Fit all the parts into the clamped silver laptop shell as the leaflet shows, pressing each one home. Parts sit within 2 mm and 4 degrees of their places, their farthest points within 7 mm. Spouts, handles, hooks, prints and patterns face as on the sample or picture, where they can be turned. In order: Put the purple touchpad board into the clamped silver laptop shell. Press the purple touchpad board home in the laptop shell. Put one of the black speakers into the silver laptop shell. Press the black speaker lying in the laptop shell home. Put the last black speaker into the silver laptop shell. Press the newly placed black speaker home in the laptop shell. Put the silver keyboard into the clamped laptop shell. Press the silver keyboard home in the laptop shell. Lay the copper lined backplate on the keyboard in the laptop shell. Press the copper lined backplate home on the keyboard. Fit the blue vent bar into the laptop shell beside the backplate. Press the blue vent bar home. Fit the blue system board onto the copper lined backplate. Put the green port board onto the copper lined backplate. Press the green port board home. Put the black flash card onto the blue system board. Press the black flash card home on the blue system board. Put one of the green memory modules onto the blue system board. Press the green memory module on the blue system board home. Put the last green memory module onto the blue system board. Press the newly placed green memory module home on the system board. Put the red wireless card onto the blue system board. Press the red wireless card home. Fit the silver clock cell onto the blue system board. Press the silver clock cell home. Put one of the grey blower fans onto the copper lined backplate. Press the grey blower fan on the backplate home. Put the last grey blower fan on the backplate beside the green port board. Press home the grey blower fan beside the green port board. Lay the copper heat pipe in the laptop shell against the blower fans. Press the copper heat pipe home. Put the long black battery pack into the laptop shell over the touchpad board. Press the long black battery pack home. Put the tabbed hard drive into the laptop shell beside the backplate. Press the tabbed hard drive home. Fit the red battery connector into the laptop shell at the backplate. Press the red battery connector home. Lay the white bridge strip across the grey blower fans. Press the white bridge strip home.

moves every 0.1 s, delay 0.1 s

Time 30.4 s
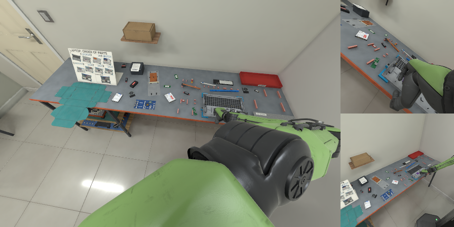C559 R576684350498600504500496600018t516523607i517568608m506544575r490540566e607585279

R461510487501496499500t501503500
R460507490501495498500t500502499i500497499m500500499r500500499
R459506491501495499500t500501500i500499500
R458504493501495499500
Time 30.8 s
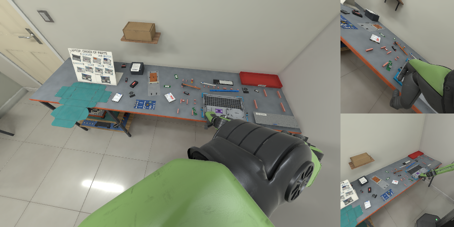C559 R558688345499600505492495600014t517526606i517566607m506544574r490540566e599602268

R457502494500496499500i500501500m500500501
R457500496500495498500i500501500r500500501
R456499497500495499500
R455497498500494499500
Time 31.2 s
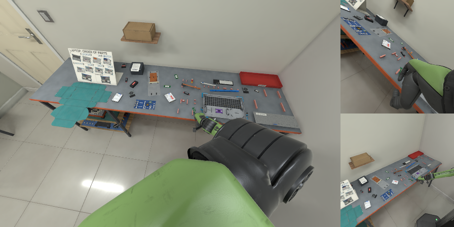C559 R540688343501600506485495599015t517526607i517567608m506544575r490540566e587614263

R455495498500494499500
R454493499499493499500
R453491500499493499500
R453489501499492499500
